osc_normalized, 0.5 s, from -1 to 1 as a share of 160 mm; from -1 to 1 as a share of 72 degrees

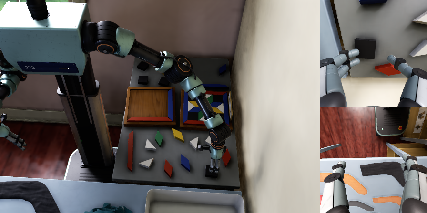R 263 -243 169, 0 0 -100, 0 100 0, 126, tips 0 -75 146, 12 74 147, -12 74 147. L 244 693 51, 0 -1 -100, -100 6 0, 63, tips 0 40 139, 12 -39 140, -12 -40 140. Base. Camera 1077 495 1402, -65 -4 -75, -5 100 -1

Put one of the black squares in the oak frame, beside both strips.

[-0.010, -0.003, 0.002, 0.000, -0.002, 0.000, -1.00, 0.000, 0.000, 0.000, 0.000, 0.000, 0.000, 0.000, 0.000, 0.000, -0.010, -0.003, 0.005, 0.000, 0.000, 0.000, 0.01, 0.000, 0.000, 0.000, 0.000, 0.000, 0.000, 0.000, 0.000, 0.000, 0.025, 0.011, -0.017]
